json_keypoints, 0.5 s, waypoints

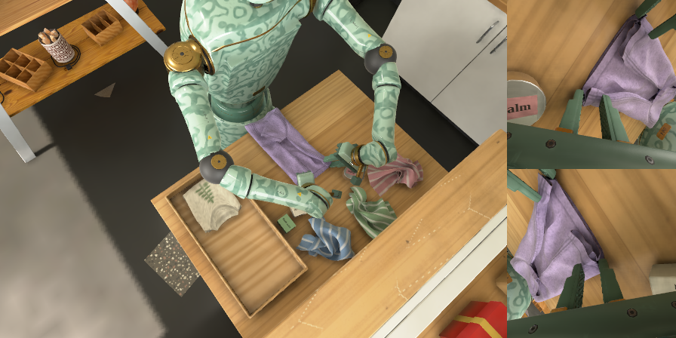R 547 -115 27, -46 29 -84, 76 -35 -54, 22. L 553 17 25, -46 -28 -84, -76 -36 54, 24. Base. Camera 699 -430 1011, -28 20 -94, 61 79 -1
{"right": {"points": [602.4, -150.0, 127.1, 531.0, -107.4, 38.1, 562.7, -122.2, 15.4]}, "left": {"points": [607.6, 51.0, 125.7, 536.1, 8.9, 36.4, 569.4, 24.9, 12.9]}, "base": [0.0, 0.0, 0.000]}

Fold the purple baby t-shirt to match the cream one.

{"right": {"points": [602.3, -150.3, 123.7, 534.4, -109.3, 32.2, 559.3, -120.8, 14.4]}, "left": {"points": [607.5, 49.0, 121.2, 539.9, 8.9, 29.0, 564.8, 20.9, 11.3]}, "base": [0.2, 0.1, 0.000]}
